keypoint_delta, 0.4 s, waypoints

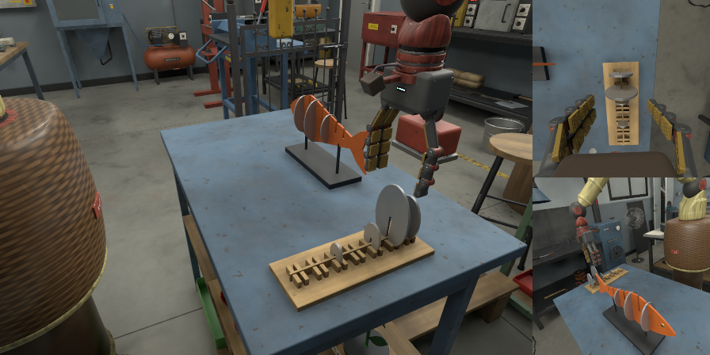R 217 288 505, -1 100 1, 42 1 -91, 92. Base. Camera 459, -2 50 87, 100 3 0

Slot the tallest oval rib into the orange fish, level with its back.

R500586500 B500500500
